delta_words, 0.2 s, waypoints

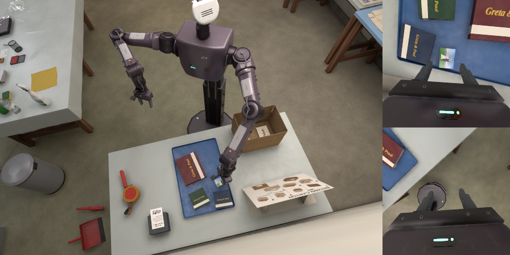R -417 1164 772, -6 99 -15, -93 0 37, 63. L 54 1390 323, -15 99 -6, -37 0 93, 69. Base. Camera 1492, -9 89 45, 99 10 0

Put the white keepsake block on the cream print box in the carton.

R near 1 L left 1 down 40 away 3 tipaway 0 B500500500
